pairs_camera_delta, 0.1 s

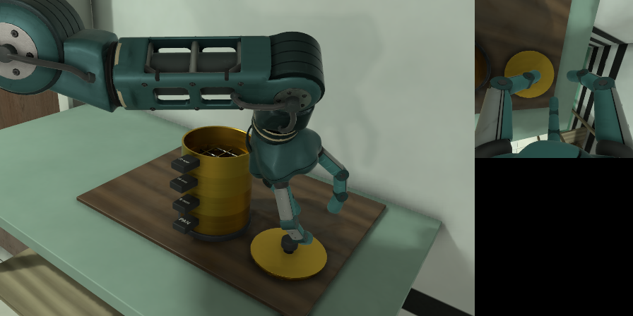R 103 79 613, 39 78 49, 59 19 -78, 54, tips 0 -34 153, 29 17 153, -34 20 153. Base. Camera 442, 7 -89 -46

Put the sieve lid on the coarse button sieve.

position x=-1 y=+9 z=+5 rotation rx=+0.0 ry=+0.1 rz=-0.1 grip=-7 thumb thumb_x=+0 thumb_y=+1 thumb_z=+0 index index_x=+0 index_y=+0 index_z=-1 middle middle_x=+2 middle_y=-1 middle_z=+0 | base forward=+0 left=+0 turn_left=+0.0
